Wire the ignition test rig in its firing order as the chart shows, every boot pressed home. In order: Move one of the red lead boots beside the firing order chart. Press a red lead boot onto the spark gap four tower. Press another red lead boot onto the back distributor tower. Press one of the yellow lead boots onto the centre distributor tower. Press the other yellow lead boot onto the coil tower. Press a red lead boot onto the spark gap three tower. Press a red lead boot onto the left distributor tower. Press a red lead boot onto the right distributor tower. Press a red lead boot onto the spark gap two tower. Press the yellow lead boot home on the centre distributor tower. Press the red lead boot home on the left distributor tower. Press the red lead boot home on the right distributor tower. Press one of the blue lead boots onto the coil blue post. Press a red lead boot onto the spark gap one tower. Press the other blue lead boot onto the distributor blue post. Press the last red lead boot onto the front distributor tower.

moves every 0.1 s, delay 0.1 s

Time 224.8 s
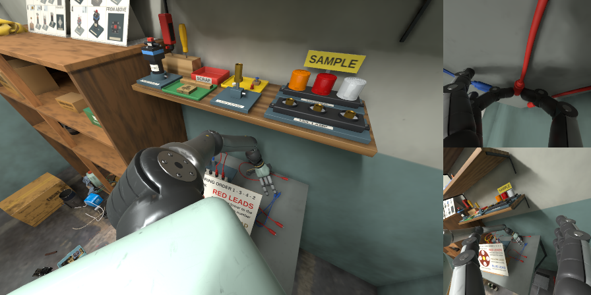C542 R606557223504507600594534494126t500425645i523574647m500574647r477574647e559602113 L573697388552583479517514598009t500515629i523422645m500488631r477421645e489595358 E561543

Lt500501500m500498500
Lt500502500m500497500
Lt500505500i500498499m500494500r500497498
Lt500504500i500494497r500489493
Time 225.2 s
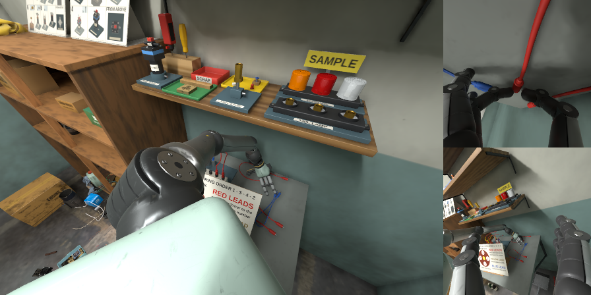C542 R606557223504507600594534494126t500425645i523574647m500574647r477574647e559602113 L573697388552583479517514598013t500516629i523422645m500486631r477420645e490595358 E561543

Li500486492r500483489
Li500477485m500499499r500485490
Lr500489492
Li500489492r500492494
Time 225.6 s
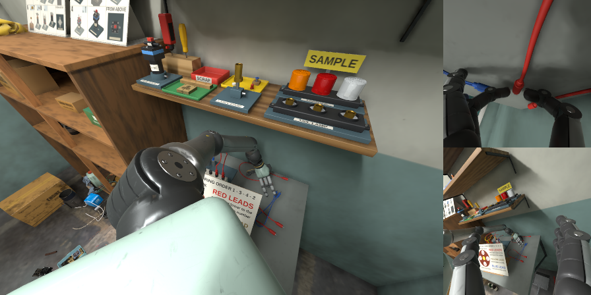C542 R606557223504507600594534494126t500425645i523574647m500574647r477574647e559602113 L572698388552583480517513598020t500519629i523404635m500482631r477405635e489595358 E561543

L499499500i500496497
L499501500
L499502500r500499499
L499503499
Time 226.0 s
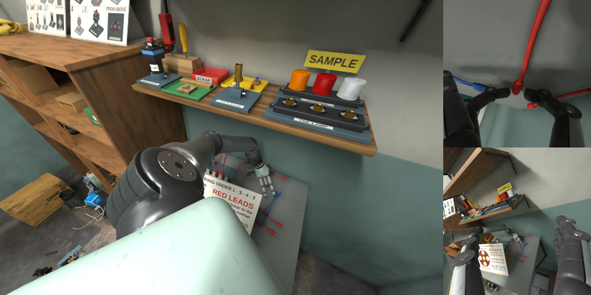C542 R606557223504507600594534494126t500425645i523574647m500574647r477574647e559602113 L572699388552583480517513598020t500520629i523397629m500482630r477398630e490596358 E561543

L498502499
hold
hold
hold
